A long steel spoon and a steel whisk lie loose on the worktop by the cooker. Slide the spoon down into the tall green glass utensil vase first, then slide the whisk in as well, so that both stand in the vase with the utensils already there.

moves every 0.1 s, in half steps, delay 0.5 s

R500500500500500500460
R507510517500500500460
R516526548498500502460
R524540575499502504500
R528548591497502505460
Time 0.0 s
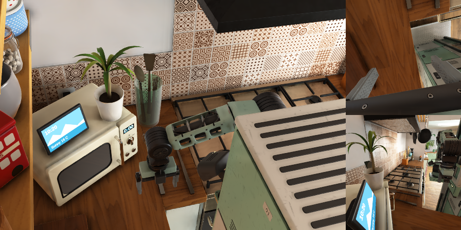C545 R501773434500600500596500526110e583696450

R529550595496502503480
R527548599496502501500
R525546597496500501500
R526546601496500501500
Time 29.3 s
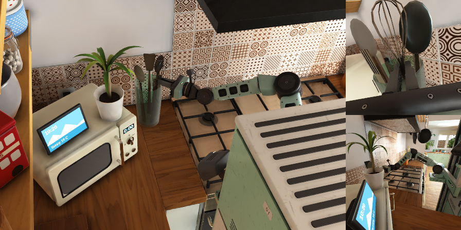C545 R496775580409500541541503591009e627743537

hold
hold
hold
hold
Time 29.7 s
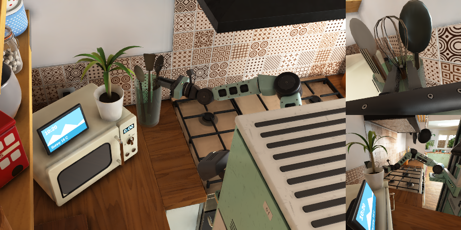C545 R497775580409500541541503591016e627744537

R500498498
hold
hold
hold
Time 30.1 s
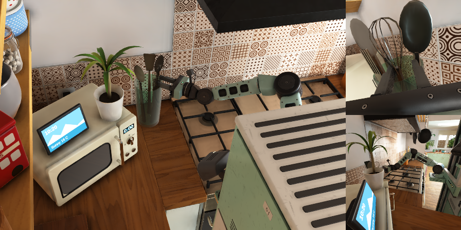C545 R496775580409500541541504591035e627743537

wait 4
R524496484
R550496472500500500510
R575496462
R588494456502500500525
R597488449e592472470
R595480445
R583478449
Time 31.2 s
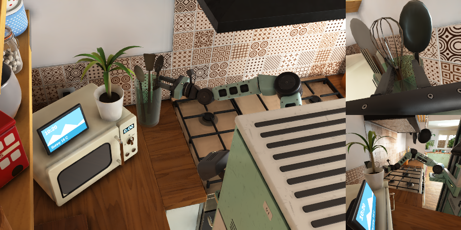C545 R498775579409500541541504591035e629743537

R564476456
R534484472
R510492488
hold
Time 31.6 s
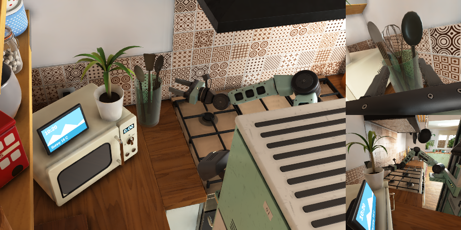C545 R516773571409500541541503591060e645736532

hold
hold
R500500498
hold
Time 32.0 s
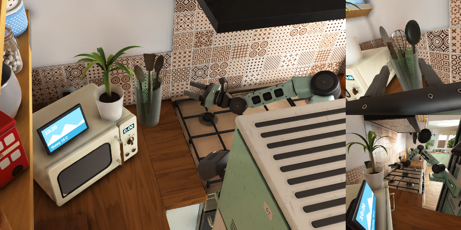C545 R529770562409500541541503591060e657730524

hold
hold
hold
hold
hold
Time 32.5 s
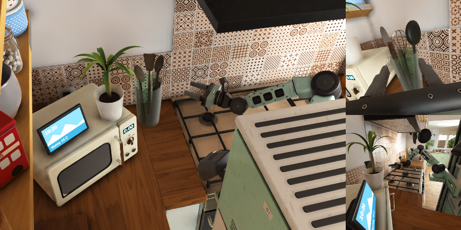C545 R530770562409500541541503591060e658731524

hold
hold
hold
hold
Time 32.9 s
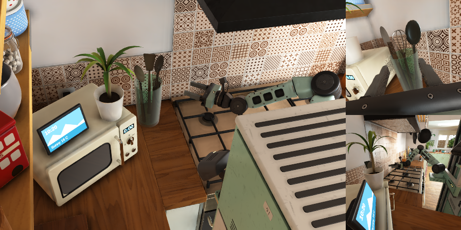C545 R530770562409500541541503591060e658731524

hold
hold
hold
hold
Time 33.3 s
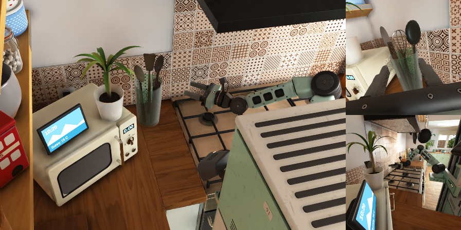C545 R530770562409500541541503591060e658731524

done
